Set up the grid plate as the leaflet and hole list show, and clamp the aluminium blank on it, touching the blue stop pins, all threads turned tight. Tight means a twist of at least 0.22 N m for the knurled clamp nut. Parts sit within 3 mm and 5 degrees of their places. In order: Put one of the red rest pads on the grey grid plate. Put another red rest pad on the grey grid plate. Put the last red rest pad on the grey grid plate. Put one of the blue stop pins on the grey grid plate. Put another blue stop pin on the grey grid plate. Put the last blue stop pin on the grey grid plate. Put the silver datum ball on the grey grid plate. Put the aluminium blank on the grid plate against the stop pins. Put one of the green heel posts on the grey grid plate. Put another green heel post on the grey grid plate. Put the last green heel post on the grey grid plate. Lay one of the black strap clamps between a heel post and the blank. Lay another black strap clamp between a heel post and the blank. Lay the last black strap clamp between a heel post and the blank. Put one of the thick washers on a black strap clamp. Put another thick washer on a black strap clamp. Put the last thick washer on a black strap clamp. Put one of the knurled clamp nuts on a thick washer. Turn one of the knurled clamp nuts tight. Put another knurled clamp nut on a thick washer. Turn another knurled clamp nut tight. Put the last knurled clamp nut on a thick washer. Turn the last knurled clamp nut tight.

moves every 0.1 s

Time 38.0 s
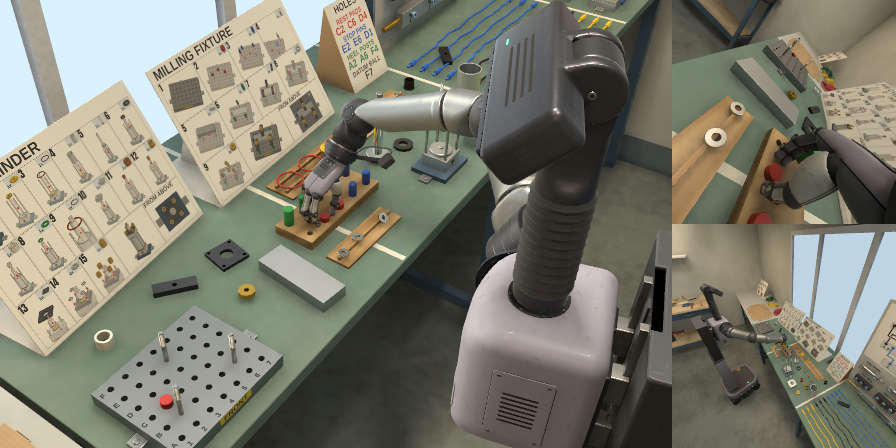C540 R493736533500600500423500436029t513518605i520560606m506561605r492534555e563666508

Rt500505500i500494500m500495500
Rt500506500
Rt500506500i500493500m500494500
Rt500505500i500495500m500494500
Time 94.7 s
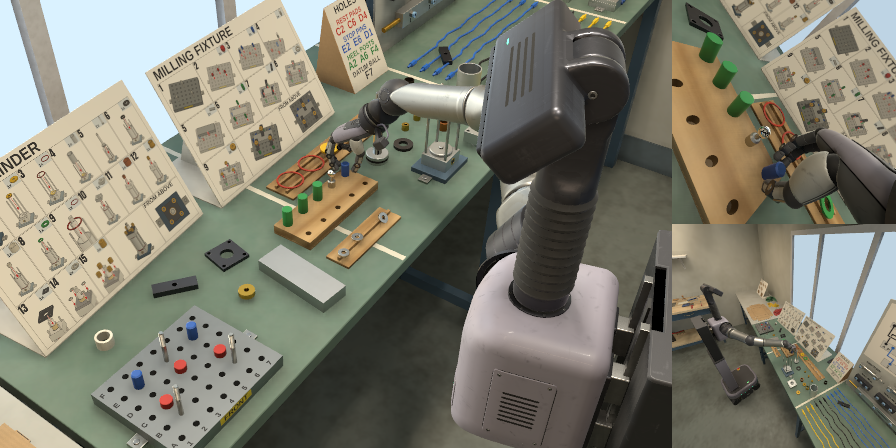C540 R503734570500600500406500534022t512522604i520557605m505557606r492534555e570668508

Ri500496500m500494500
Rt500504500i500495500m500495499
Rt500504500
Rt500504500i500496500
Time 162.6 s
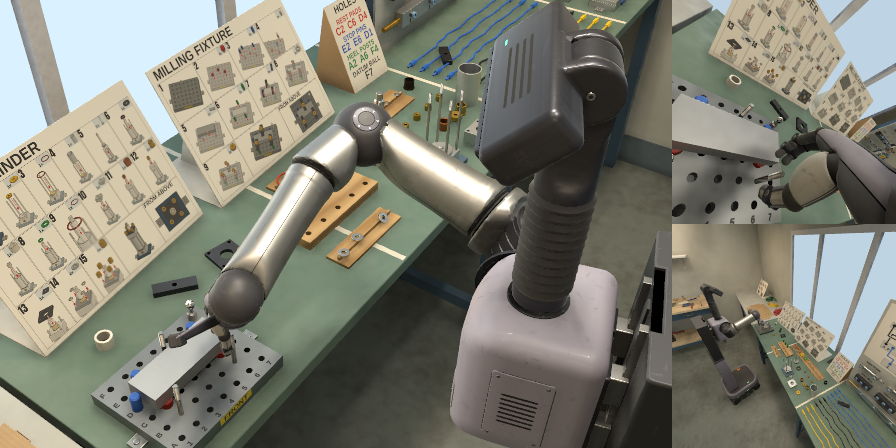C540 R457719444499600500467500594035t512516605i520563605m505564606r492534555e509650475

R518489575500501500500t500503500e547495551
R519491577m500497499e550498547
R519493577500501500500t501513498i499493499m500493498r500500499e552502542
R519496577t500503500i500498500m500498500r500500501e552505537
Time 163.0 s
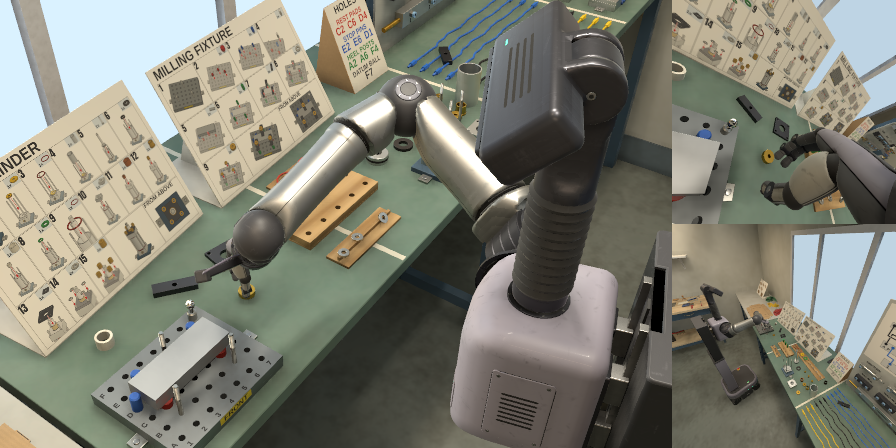C540 R462716470500600500468500595024t513522604i519558605m505558604r492534555e525649491

R519500576t501512498i499494499m500494499r500500499e551509532
R519503576501501500500t500495501i501503501m500503501r500500501e549513528
R518505577501502500500e546515523
R518506577e543517519
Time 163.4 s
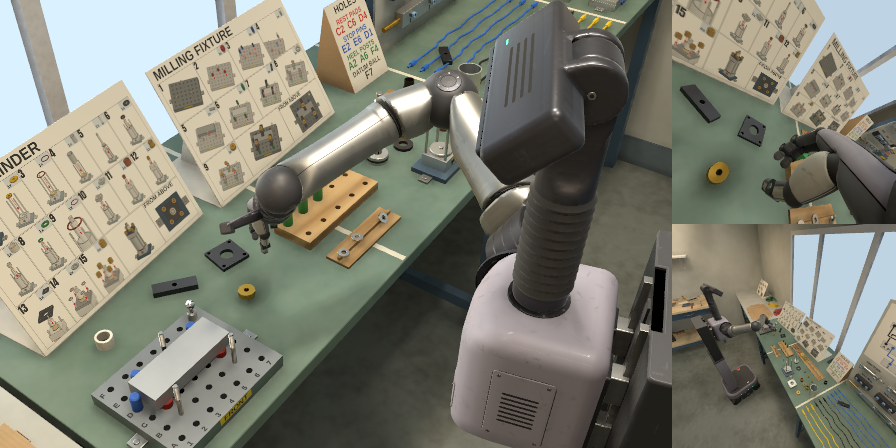C540 R468717496500600500469500595026t513520605i520559606m505559605r492534556e542653502

R518507577
R518508575
R517510570501501500500
R515512561
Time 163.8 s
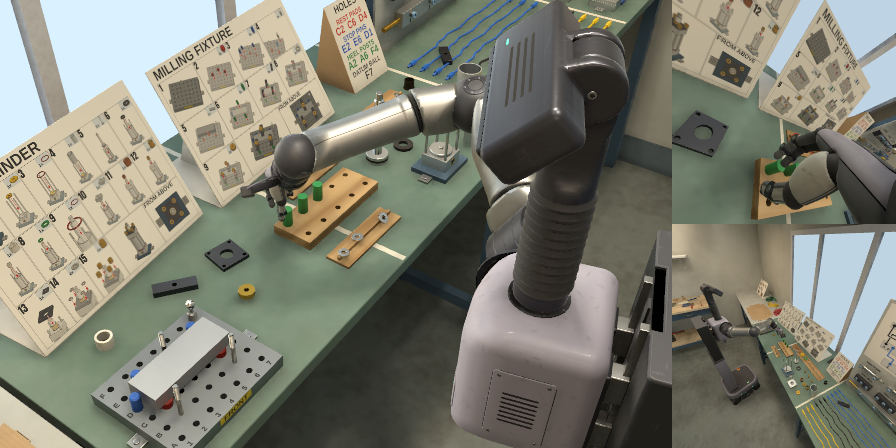C540 R474721524500600500470500595029t513518605i520560606m505560605r492534556e555659507

R511512544
R507511526
R503507512
hold
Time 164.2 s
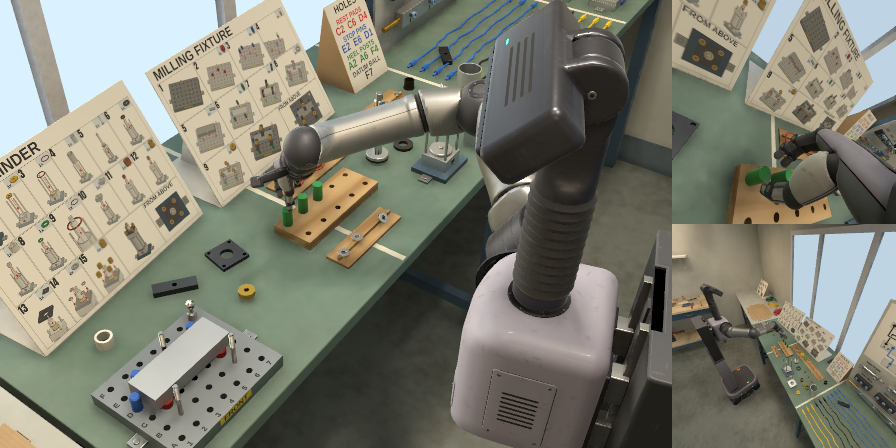C540 R475724531500600500470500595029t513518605i520560606m505560605r492534556e557660507

hold
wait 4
R501503498
R501508498
R501516499
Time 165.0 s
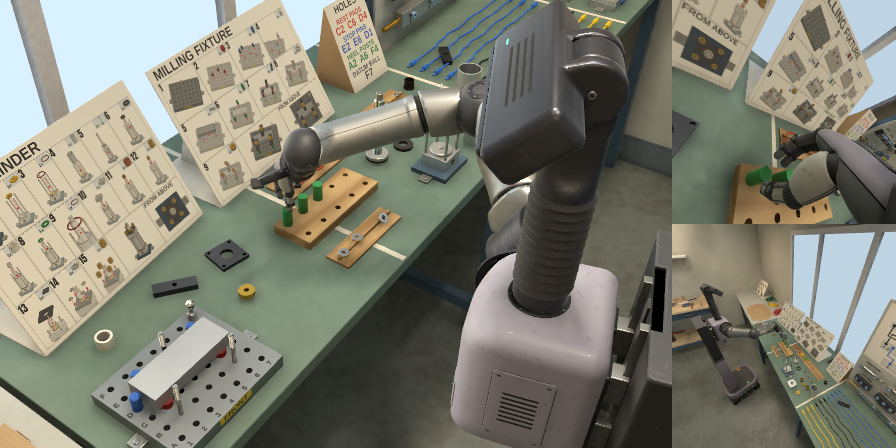C540 R476725531500600500470500595029t513518605i520560606m505560605r492534556e556661507

R500521499
R500520499
R500515499
R500508499
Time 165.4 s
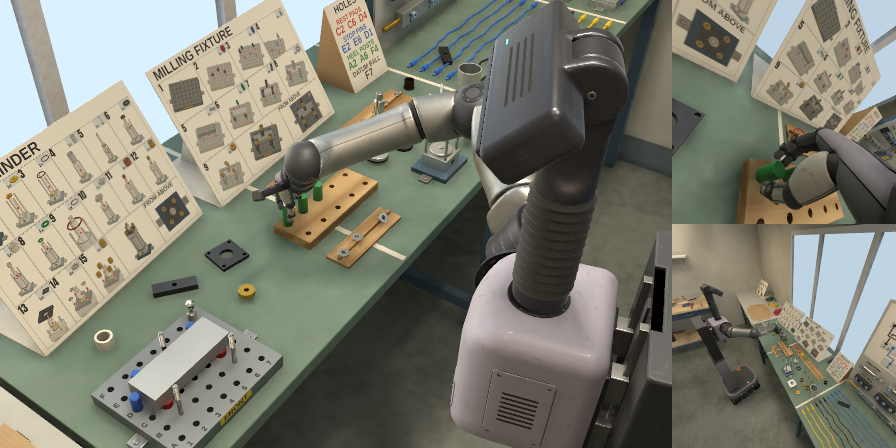C540 R476731531500600500470500595029t513518605i520560606m505560605r492534556e555662507

hold
hold
Rt500506500i500494500m500496500
Rt500507500i500493500m500495500
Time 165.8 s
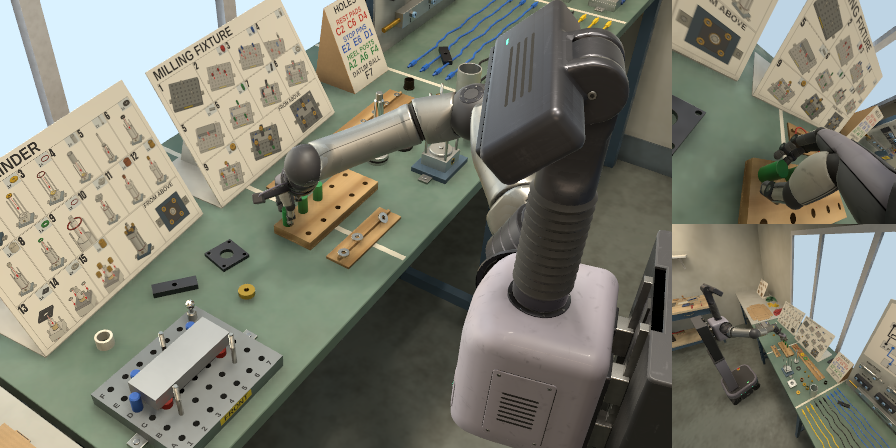C540 R476732531500600500470500595027t513519605i520559606m505560605r492534556e554662507

Ri500493500m500495500
Rt500505500i500495500m500495500
Rt500504499i499496499m500498499
Rt501515495i498491497m500494497r500500498
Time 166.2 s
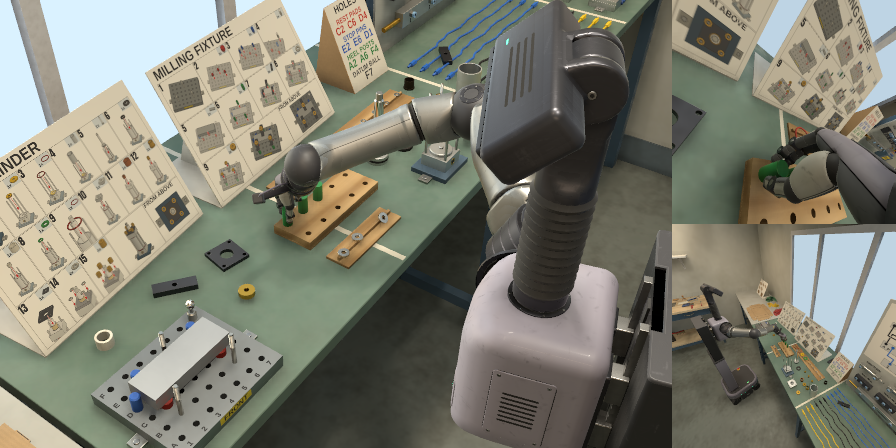C540 R476732531500600500470500595015t513525605i520553606m505554605r492534556e554662507

Rt502520492i498489496m500492496
Rt502517494i498490496m500493497r500500497
Rt502515495
Rr500500498
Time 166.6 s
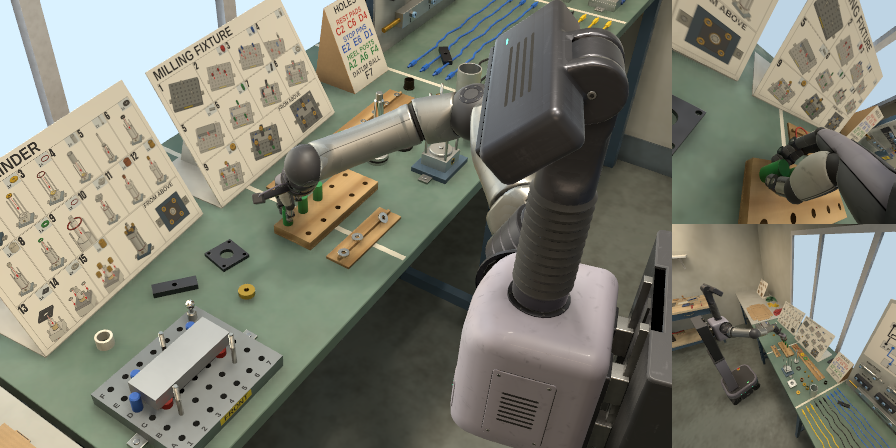C540 R476732531500600500470500595012t512527604i520552605m505553604r492534553e554662507

Ri499490497m500494498r500500498
Rt503514495r500500498
Ri499491497r500500498
R501497499t502513496r500500498
